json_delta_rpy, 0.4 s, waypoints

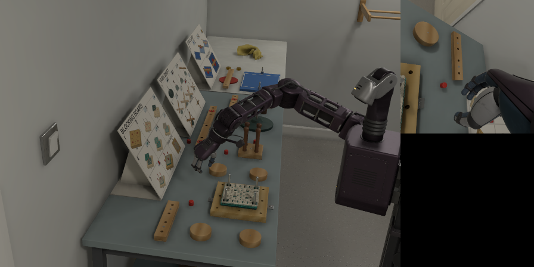R 567 65 140, 17 -31 -94, 53 83 -18, 30, tips 12 18 104, 20 60 105, 5 61 106, -8 34 55, -18 33 50. Base. Camera -11 1405 991, 37 -82 -44, -91 -42 3

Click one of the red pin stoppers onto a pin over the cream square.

{"arm": {"position": {"x": 23.4, "y": 37.0, "z": -2.7}, "rotation": {"roll": 14.9, "pitch": 6.8, "yaw": -22.3}, "thumb": {"thumb_x": 0.1, "thumb_y": -0.2, "thumb_z": 0.0}, "middle": {"middle_x": 0.0, "middle_y": 0.2, "middle_z": 0.1}, "ring": {"ring_x": 0.0, "ring_y": 0.0, "ring_z": 0.1}, "little": {"little_x": 0.0, "little_y": -0.4, "little_z": -0.3}}, "base": {"forward": -0.2, "left": 0.1, "turn_left": 0.0}}
